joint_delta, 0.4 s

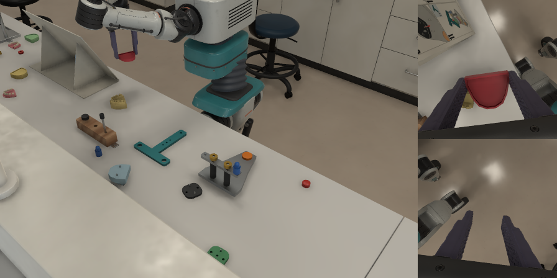R joints 121 50 -108 131 -70 83 -149, 322 -179 167, 0 0 -100, 72 -70 0, 49. L joints 136 63 -124 133 110 -83 38, 320 250 169, 0 0 -100, -42 -91 0, 71. Torso joints 389. Base. Camera -859 1318 966, 45 -64 -62, -81 -58 1

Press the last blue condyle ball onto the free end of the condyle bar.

R500499501499500500500500 L501503500502499499500497 B399493586
